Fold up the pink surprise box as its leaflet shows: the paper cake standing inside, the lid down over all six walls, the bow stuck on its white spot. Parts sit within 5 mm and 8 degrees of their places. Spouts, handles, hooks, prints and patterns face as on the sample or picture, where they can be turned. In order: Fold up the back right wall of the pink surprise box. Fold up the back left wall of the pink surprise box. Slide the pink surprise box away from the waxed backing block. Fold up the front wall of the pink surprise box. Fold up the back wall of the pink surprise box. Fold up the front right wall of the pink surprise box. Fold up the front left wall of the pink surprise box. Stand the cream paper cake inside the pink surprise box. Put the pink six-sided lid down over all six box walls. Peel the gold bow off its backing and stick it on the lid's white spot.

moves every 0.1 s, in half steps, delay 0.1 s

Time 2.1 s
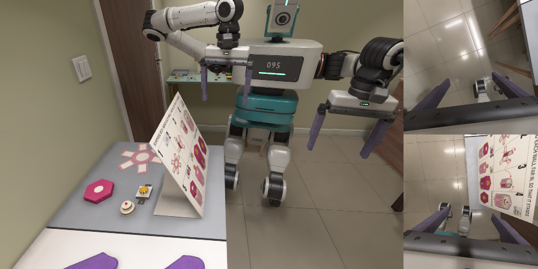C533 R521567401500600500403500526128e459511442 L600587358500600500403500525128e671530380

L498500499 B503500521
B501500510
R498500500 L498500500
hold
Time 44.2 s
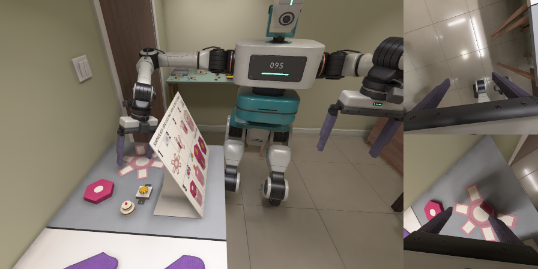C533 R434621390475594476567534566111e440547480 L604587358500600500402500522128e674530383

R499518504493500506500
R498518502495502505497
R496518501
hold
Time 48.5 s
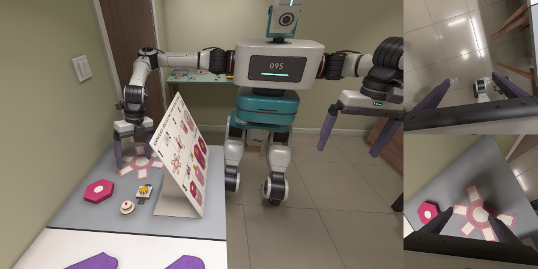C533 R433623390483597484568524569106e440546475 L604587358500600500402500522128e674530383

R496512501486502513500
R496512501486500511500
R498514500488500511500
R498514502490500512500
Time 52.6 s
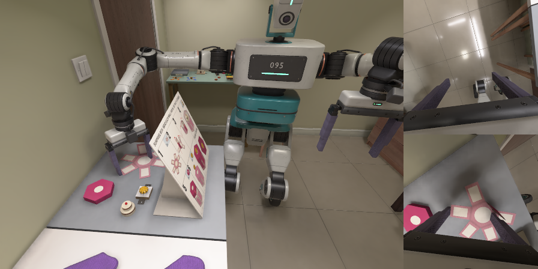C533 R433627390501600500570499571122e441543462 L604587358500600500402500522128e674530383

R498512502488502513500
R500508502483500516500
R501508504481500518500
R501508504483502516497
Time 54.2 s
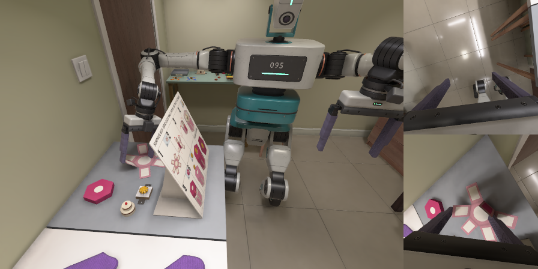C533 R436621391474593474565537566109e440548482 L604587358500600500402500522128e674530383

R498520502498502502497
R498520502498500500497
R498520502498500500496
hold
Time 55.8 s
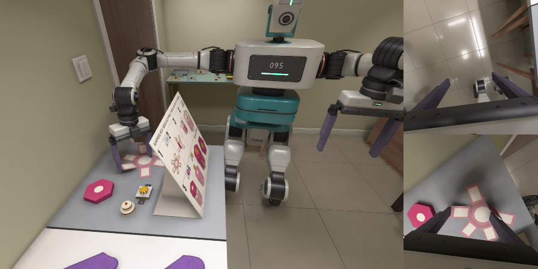C533 R434626391499600498571502571116e440543465 L604587358500600500402500522128e674530383

R502514500503500495497
R500514500
R500522500500500502497
hold
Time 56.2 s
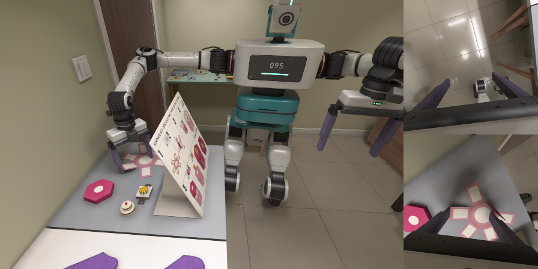C533 R434627391501600501571499571114e441543463 L604587358500600500402500522128e674530383

R500522500498500502500
R500518502493500506497
R500514502488500511500
R503512504484500513497
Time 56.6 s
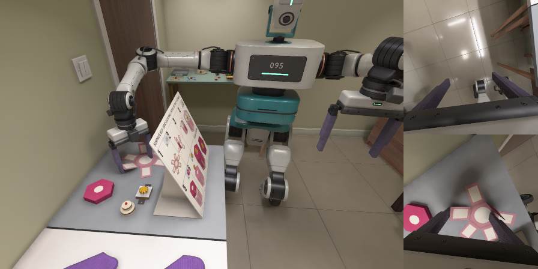C533 R434626391498600497570504571112e440543466 L604587358500600500402500522128e674530383

R503512504486500513497
R503512505488500513497
R503514505488502511500
R503514505490502510497
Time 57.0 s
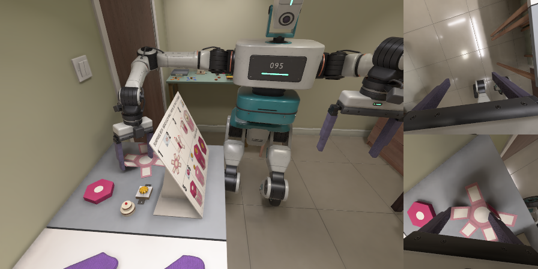C533 R435625391490599489570515570108e440544472 L604587358500600500402500522128e674530383

R503514505489500508497
R503516505491500508497
R503516505491502508497
R503516505491502508497
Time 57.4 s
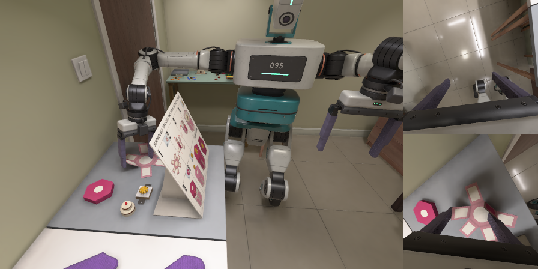C533 R436624392484597484568523569104e440546476 L604587358500600500402500522128e674530383

R503516505493502508497
R503518505493500506497
R503518505493500506497
R503518505493500506497
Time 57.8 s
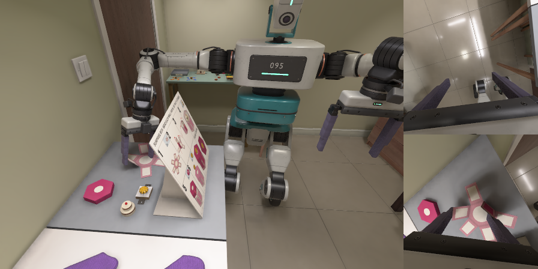C533 R436623392480596479567529568098e440547480 L604587358500600500402500522128e674530383

R503518505495502505497
R503518505495502505497
R503518504493502506497
R501518504493500506497
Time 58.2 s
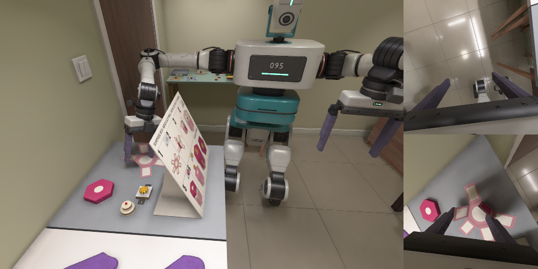C533 R437622393477594477566533567090e440548482 L604587358500600500402500522128e674530383

R501518504493500506497
R501518504495502505497
R500520502496502503497
R498520500498500502497
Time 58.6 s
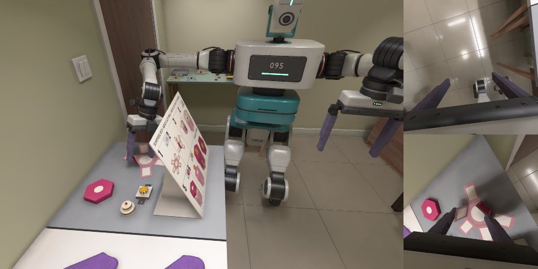C533 R438622394475593475566536566083e440548484 L604587358500600500402500522128e674530383

R498518500
R496518499496502503500
hold
hold
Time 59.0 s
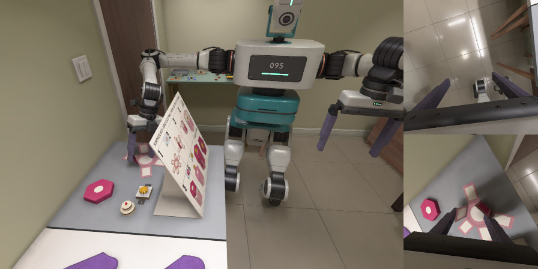C533 R438623394475594475566535567081e440548484 L604587358500600500402500522128e674530383

R501516504498502500491
R504516507498502500482
R506514507
R506514509498500502490
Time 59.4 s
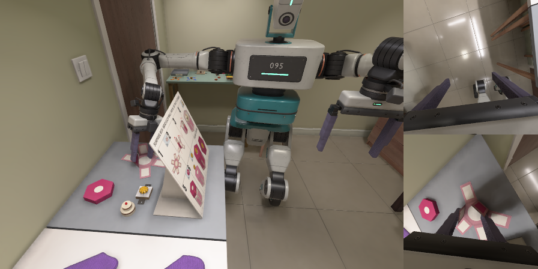C533 R439623395475594475566535566062e441549484 L604587358500600500402500522128e674530383

R508514511
R504514509500500500491
R507516513504500497500
R506516511505500495494
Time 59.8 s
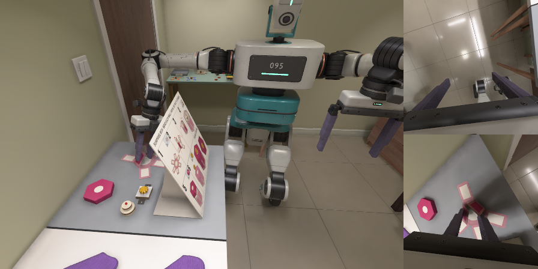C533 R440624396476594475566535567043e441549485 L604587358500600500402500522128e674530383

R506518511512502489500
R504518507516502487500
R504518507517500484500
R504518507517500484505
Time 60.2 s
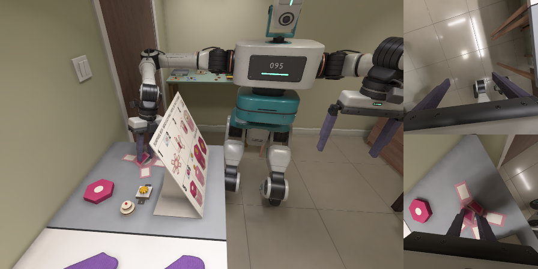C533 R441626397485598484569522569036e440547481 L604587358500600500402500522128e674530383

R504512509521500481500
R504506509524500477500
R504506507520500479500
R503508504514500487500
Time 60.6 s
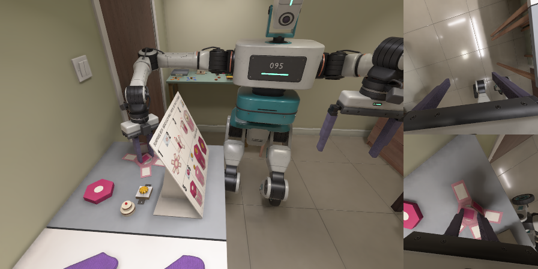C533 R442626398500600499571501571041e440545473 L604587358500600500402500522128e674530383

R502506502507500494500
R502508502504500497500
hold
hold
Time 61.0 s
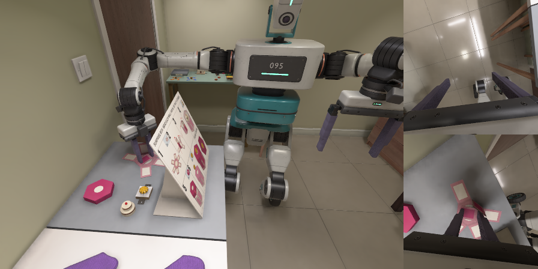C533 R442626398502600502571497571041e440545471 L604587358500600500402500522128e674530383

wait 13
R500508502500500500500
R500508502491500508500
R500508500483500518500
R500508500480500521500
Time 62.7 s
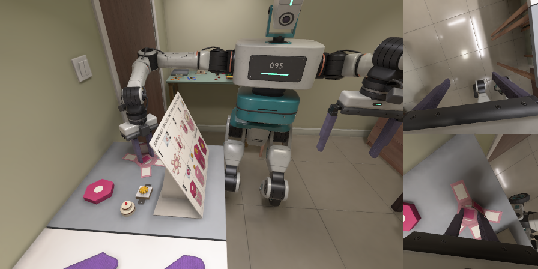C533 R442626398495600495571507571041e440546475 L604587358500600500402500522128e674530383

R500508500481500518513
R495508497486500511500
R492508491493500506529
R491514494504500497500
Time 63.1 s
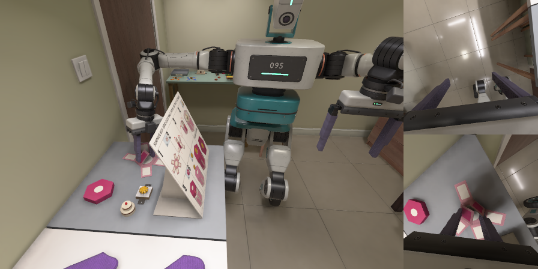C533 R441625397486598485569521569069e440547480 L604587358500600500402500522128e674530383

R489518494509500492516
R483518489512500489500e500486461
R486516491514500487500e501482457
R483496487509500492500
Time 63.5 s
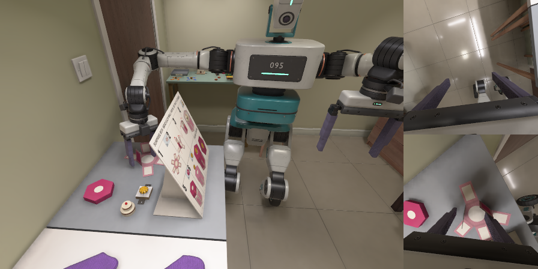C533 R439626395496600495570506571086e440544472 L604587358500600500402500522128e674530383

R485474487505500497500
R492448489504500497500
R494434491502500498500
R493434495502500498500
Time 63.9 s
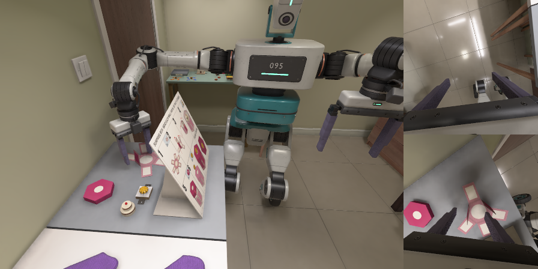C533 R437617393499600499571501571085e440542468 L604587358500600500402500522128e674530383

R495444497502502498460
R500468498502510500460
R502492502502522502460
R505500505500532500460
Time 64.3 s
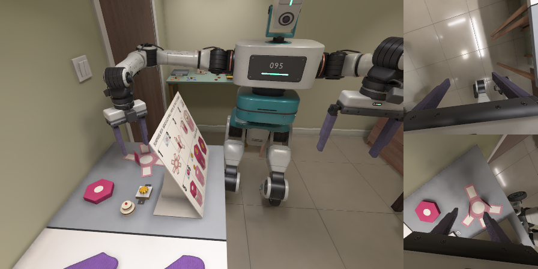C533 R436609393500600500576500565056e440540468 L604587358500600500402500522128e674530383

R508500507500536500465
R508500507500538500500
R507502505500538500500
R506502507500538500500
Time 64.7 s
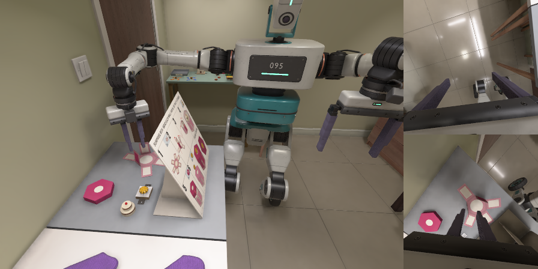C533 R438609394500600500591500541021e440541469 L604587358500600500402500522128e674530383

R508500507500538500500
R508500507500538500500
R508500507500538500500
R508502507500538500500
